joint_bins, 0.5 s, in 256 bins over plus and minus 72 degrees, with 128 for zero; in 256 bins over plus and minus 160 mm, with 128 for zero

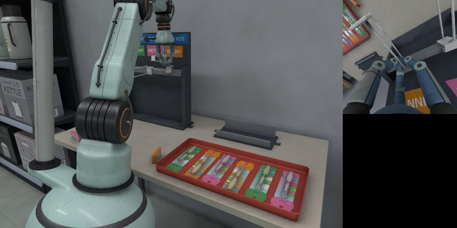R joints -21 20 63 -5 87 -10, 503 177 333, 0 -1 -100, 85 52 -1, 0, tips 0 -6 147, 5 4 148, -6 4 147. Torso joints 159. Base. Camera -431 -480 493, 78 53 -34, 55 -83 -3

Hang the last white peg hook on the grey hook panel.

128 128 134 128 122 128 0 128 128 128 128 128 128 128 128 128 128 128 128 128
